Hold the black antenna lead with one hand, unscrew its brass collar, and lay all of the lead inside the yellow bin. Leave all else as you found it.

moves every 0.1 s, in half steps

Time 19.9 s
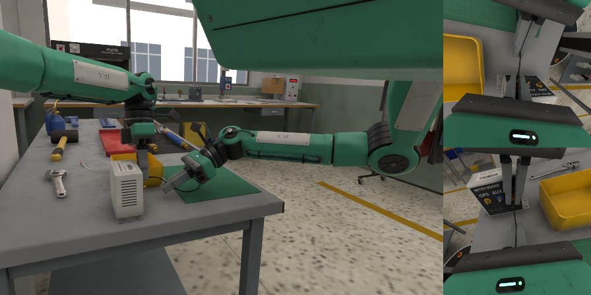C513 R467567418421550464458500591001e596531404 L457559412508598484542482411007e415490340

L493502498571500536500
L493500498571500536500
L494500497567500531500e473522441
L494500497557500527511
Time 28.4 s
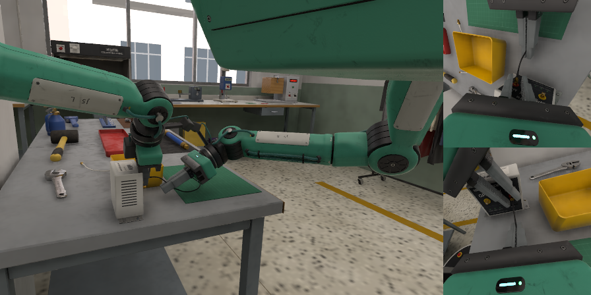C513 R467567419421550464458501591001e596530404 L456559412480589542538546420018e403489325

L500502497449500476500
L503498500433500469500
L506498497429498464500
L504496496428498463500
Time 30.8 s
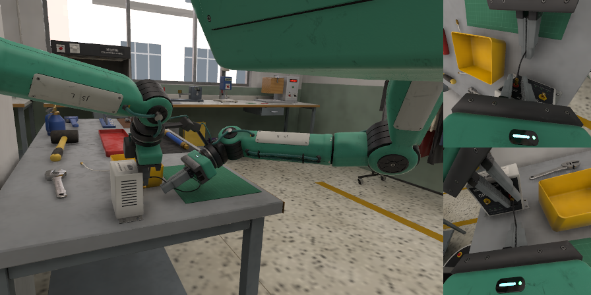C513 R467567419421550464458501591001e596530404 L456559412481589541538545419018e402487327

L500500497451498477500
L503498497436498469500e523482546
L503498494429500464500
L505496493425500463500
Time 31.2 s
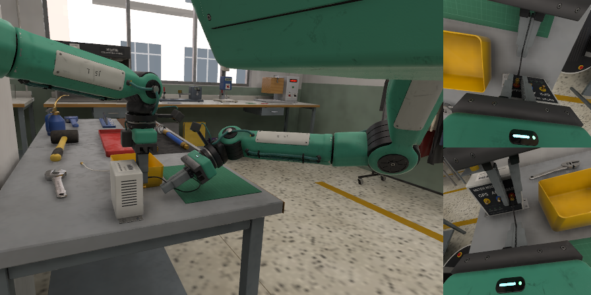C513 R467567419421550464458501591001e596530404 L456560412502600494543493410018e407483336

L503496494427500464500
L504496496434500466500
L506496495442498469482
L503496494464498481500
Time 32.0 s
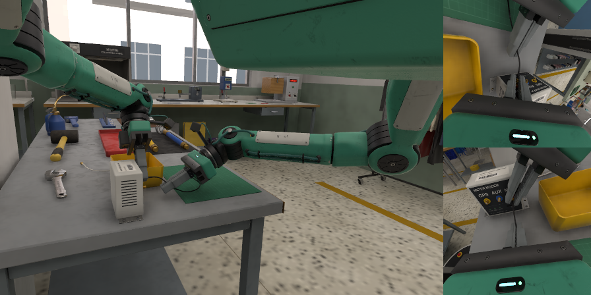C513 R467567419421550463458501591001e597530404 L457559411523584451536445425007e425486352

L497500500550500525500
L496502501565500533500e419486433
L496500501569500534500
L496500501571500536500
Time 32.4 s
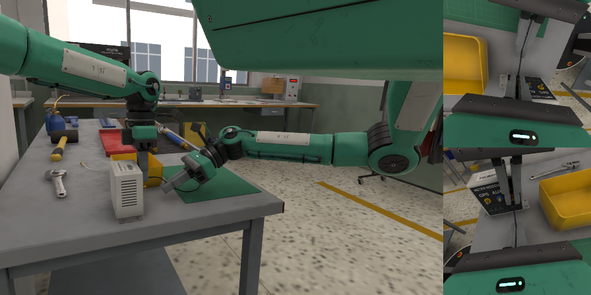C513 R467567419421550464458500591001e597531404 L457559412501600497543497410007e409482339

R500498500 L496500501569500534500
L497498500567500531500e473518449
L497498500557500527511
L499498499535500517500
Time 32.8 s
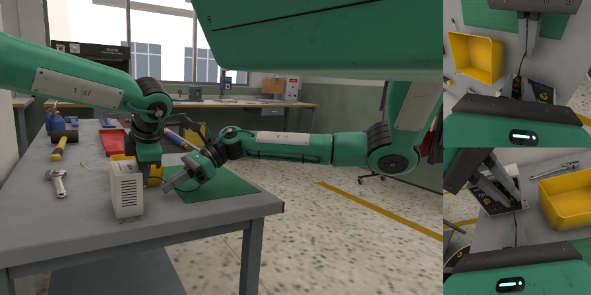C513 R467567419421550464458501591001e597531404 L456559413480589542538546420018e403485329

L502498496513500505500
hold
L501500499494500497500
L500500497474498489500
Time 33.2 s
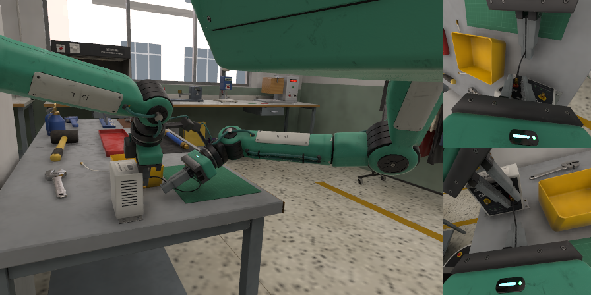C513 R467567419421550464458501591001e597531404 L456559412481589541538545419018e402486328

L500500497451498477500
L500498497436500469500
L502498496429500464500
L503496494427500464500
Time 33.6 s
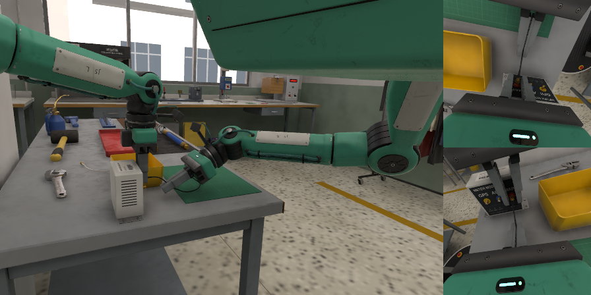C513 R467567419421550464458501591001e597531404 L456559412502600494543494410018e407481337

L505496493427500464500
L506496495432500464500
L506496495442498469482
L503496494464498481500
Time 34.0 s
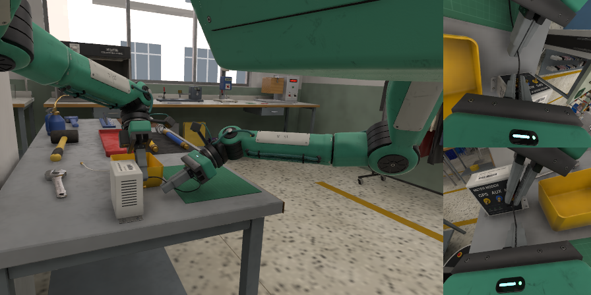C513 R467567419421550464458501591001e597530404 L457559411525583450536444425008e422484351

L500498497487500495500
hold
L499498499507500505500
L499500499526500514500
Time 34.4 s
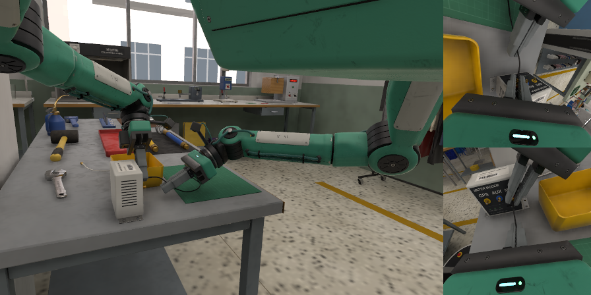C513 R467567419421550463458501591001e597530404 L457559411523584451536446424007e425485353

L497500500550500525500
L496502501564500531500
L496500501569500534500e432486435
L496500501571500536500
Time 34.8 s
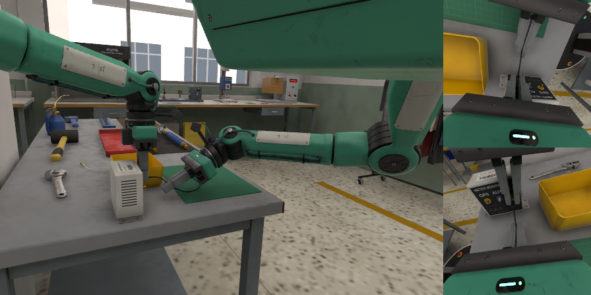C513 R467567419421550464458501591001e597530404 L457559412500600498543498410007e409480340

L496500501571500533500
L496500501567500531500
L497498500557500527511
L499498499533500516500
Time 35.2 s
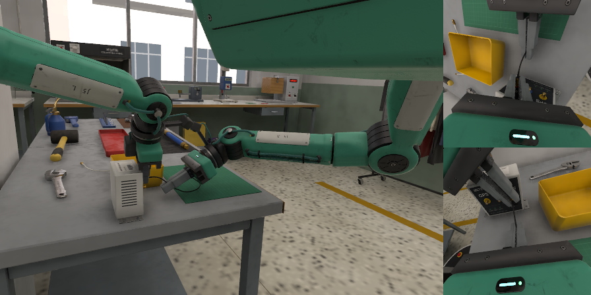C513 R467567419421550464458501591001e596530404 L456559413480588543538547420018e402482330

hold
hold
L500500497496498498500
L500500497475498488500
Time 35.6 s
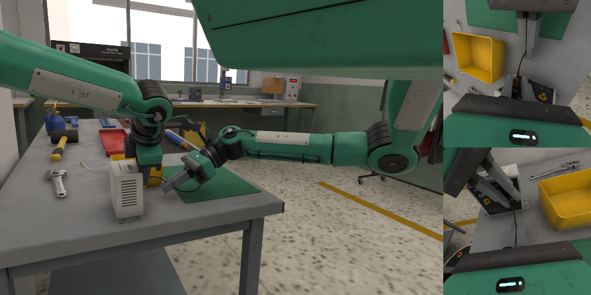C513 R467567419421550464458501591001e596530404 L456559412480589541539545420018e402483329

L500500497451500477500
L500498497436500469500
L502498496428500466500
L503496494427500464500
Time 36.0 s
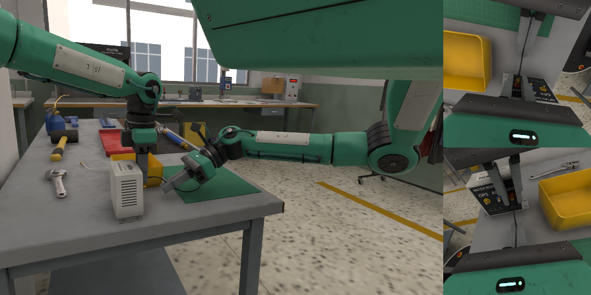C513 R467567419421550464458501591001e596530404 L456559412502600494543494410018e406478338

L506496495427498464500
L506496495431498466500
L506496495442500469482
L503496494465500480500
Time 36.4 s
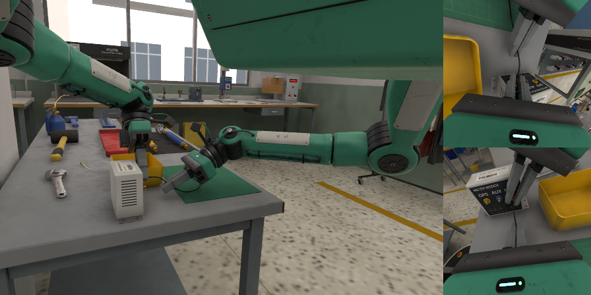C513 R467567419421550464458501591001e597530404 L457559411524583450536444425008e423482352

hold
hold
hold
hold
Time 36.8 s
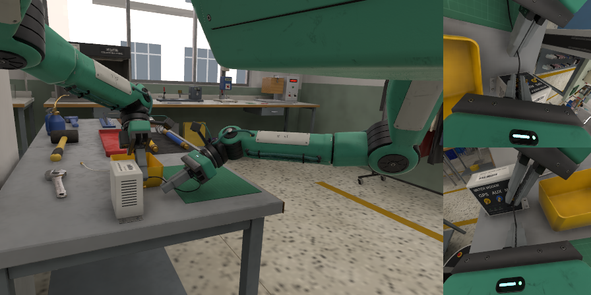C513 R467567419421550464458501591001e597530404 L457559411525582448535442426007e425483354

L499500499525500515500
L497502500551500526500e423484443
L496502501567500531500
L496502501569500534500
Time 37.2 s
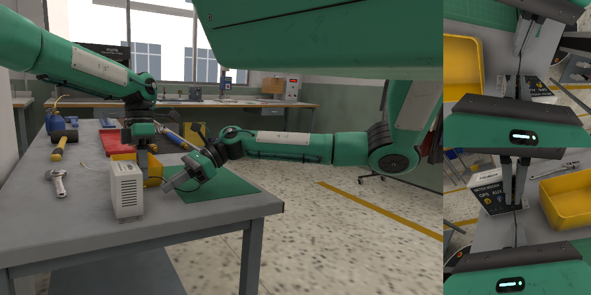C513 R467567418421550464458500591001e597530404 L457559412507598483542482411007e413480344

L496502501571500536500
L496500501572500534500
L496500501567500531500e471514453
L497498500557500527511
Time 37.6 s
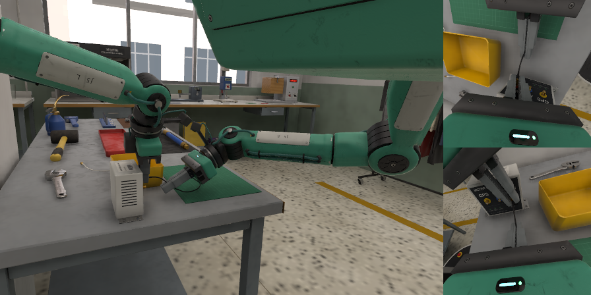C513 R467567419421550464458501591001e596530404 L456559413483592534539538416008e403478333

L499498499535500514500
L500500497513500505500
hold
L503498497496500498500
